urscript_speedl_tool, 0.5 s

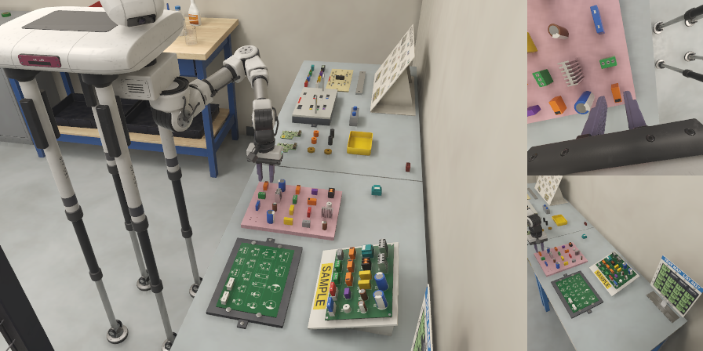R -27 907 1258, 0 100 0, -97 0 25, 27. Base. Camera 952, -2 58 81, 100 4 0

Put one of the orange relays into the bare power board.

speedl(in_tool([-0.001, 0.004, 0.019, 0.00, 0.00, 0.00]), a=5)
rq_move(192)
set_base([0.000, 0.000, 0.000])
